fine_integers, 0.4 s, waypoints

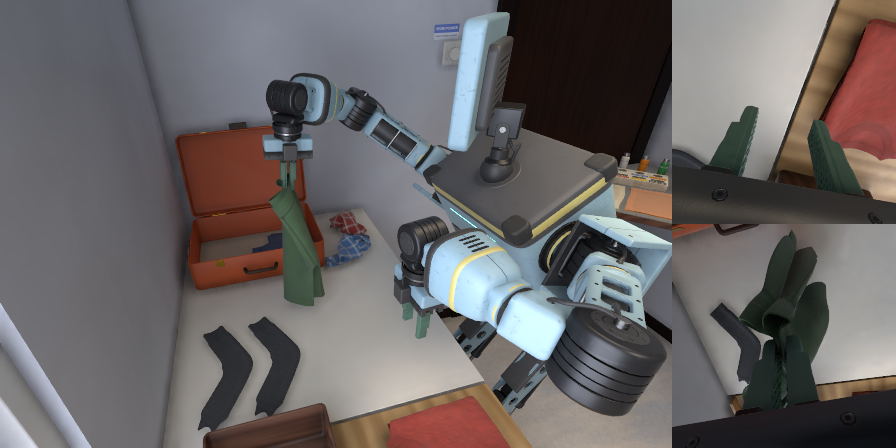R 560 -216 391, 9 0 -100, -99 8 -9, 7. L 395 140 196, 0 -1 -100, 0 100 -1, 44. Base. Camera 720 636 773, -27 -82 -50, -94 33 -3
55979,-21575,39076,-20866,22616,-954,671,39508,13984,19630,8,31372,-124,4408,0,0,0

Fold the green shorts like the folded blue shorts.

55442,-20731,34633,-20855,22623,-920,610,39515,14004,19622,6,31369,-126,4408,-6,7,0
